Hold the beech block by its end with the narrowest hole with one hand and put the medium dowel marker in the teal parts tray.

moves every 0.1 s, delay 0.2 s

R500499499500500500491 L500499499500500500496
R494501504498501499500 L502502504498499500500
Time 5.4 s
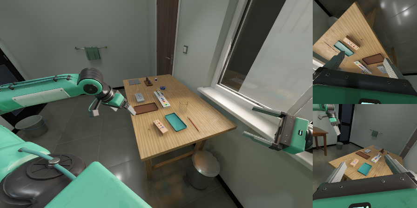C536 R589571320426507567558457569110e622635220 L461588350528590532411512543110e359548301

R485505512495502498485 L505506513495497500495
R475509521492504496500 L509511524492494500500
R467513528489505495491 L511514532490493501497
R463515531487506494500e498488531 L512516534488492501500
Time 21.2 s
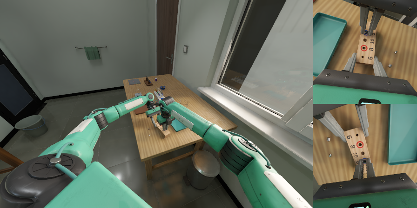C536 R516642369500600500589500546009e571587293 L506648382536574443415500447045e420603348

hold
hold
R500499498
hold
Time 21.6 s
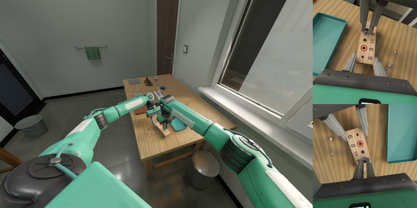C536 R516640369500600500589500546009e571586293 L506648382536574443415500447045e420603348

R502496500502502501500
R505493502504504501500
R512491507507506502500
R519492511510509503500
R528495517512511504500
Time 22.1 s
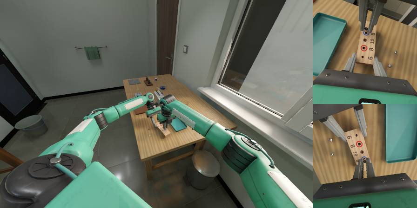C536 R517638369500600503590499544009e573586293 L506648382536574443415500447045e420603348

R534498520513512504500
R537501522513513504500
R536505521513513504500
R529508517512511504500
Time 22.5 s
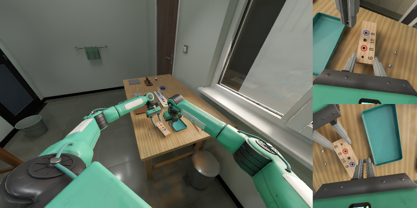C536 R527637377496598519595498530009e584587290 L506648382536574443415500447045e419603348

R520510512511509503500
R511510507508506502500
R506509503505504501500
R502505500
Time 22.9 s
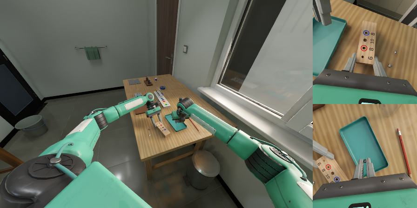C536 R539640384496593536599499513009e593591286 L506648382536574443415500447045e419603348

hold
hold
R500503499
R500507499
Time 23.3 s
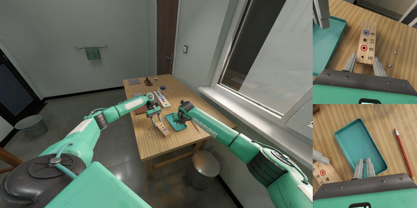C536 R541643386496591541600500510009e594593284 L506648382536574443415500447045e419603348

R500508498
R500506498
R500503498
R500502499500500500511
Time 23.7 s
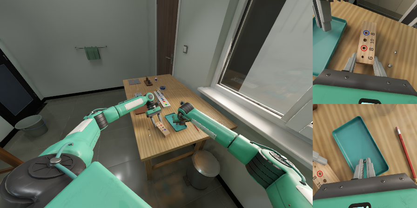C536 R541646386496591541600500510009e594594284 L506648382536574443415500447045e419603348

hold
hold
hold
hold
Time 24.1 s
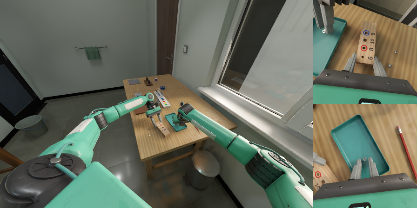C536 R541647386496591540600500510020e593595284 L506648382536574443415500447045e419603348

hold
R501491497 L500499499500500500519
R502481495 L500498499
R504471492 L498492502
R507465489 L496484506
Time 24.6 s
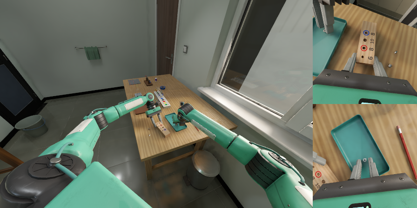C536 R541646385496591540600500510020e594594284 L506648382536574443415500447055e419603348

R510462486e516489496 L493474510
R511463485 L491468512
R510472487 L490465513
R508479490 L492465512
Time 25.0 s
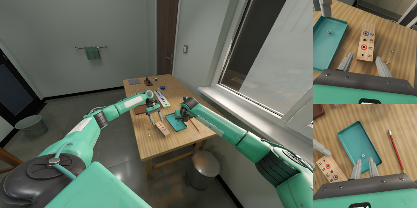C536 R544632381496591541600500510020e600589283 L504643384536574443415500447064e419600349

R504489494 L494470509
L496478505
R500499498 L498488502
hold
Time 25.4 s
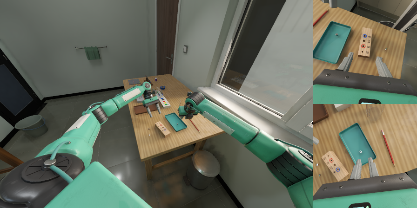C536 R547623378496591541600500510020e605586281 L501629390536574443415500447064e420595351

hold
hold
hold
hold
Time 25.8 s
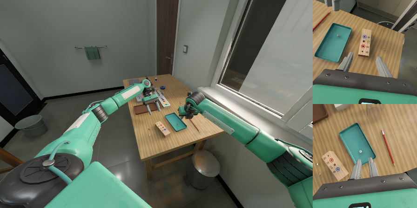C536 R547623377496591540600500510020e605586281 L500626391536574443415500447064e420594351

hold
hold
hold
hold
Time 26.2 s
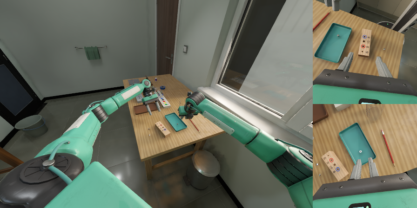C536 R547623377496591540600500510020e605586281 L500626391536574443415500447064e420594351

hold
hold
hold
hold
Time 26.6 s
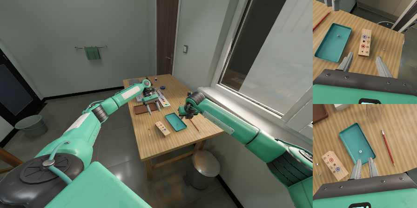C536 R547623377496591540600500510020e605586281 L500626391536574443415500447064e420594351

done
